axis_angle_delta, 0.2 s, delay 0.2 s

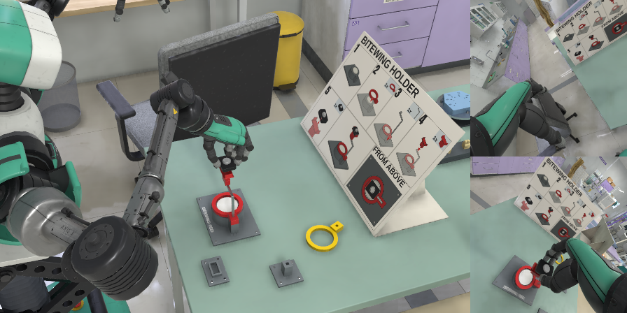R 467 -207 174, 2 -1 -100, 100 -7 2, 26, tips 14 25 124, 23 66 126, 6 66 125, -10 43 56, -22 41 51. L 421 187 335, 0 0 -100, -100 0 0, 96, tips 15 12 123, 21 -106 124, 4 -106 125, -13 -107 122, -28 -104 102. Base. Camera 125 -1000 955, 31 68 -67, 91 -41 0

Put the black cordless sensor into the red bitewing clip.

right position: -0.1 -0.1 -0.5; rotation: -0.72 0.14 -0.67 0.1; gripper: 1.1; thumb: 0.1 1.4 -0.3; index: -0.1 -0.7 -0.2; middle: 0.0 -0.6 -0.2; ring: 0.0 0.0 0.0; little: 0.1 0.0 0.0
left position: 0.0 0.0 0.0
base: 0.0 0.0 0.0
